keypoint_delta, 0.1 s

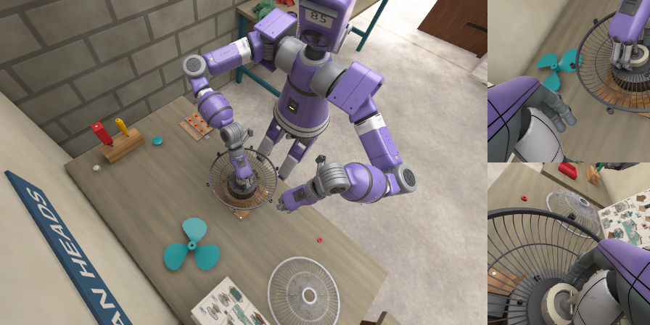R 67 885 441, -1 100 0, 44 1 -90, 57, tips 15 11 124, 24 83 126, 7 83 125, -10 41 64. L 233 755 284, 25 97 6, 95 -26 20, 46, tips 15 -16 124, 24 -77 126, 6 -77 126, -10 -40 66. Base. Camera 1040, 7 86 50, 100 -8 0

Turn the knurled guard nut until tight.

R498500498485499483520499518t500501500i500499500m500500500r500499501 L500500500505498501496500499t500500500i500500500m500500500r500500499 B500500500
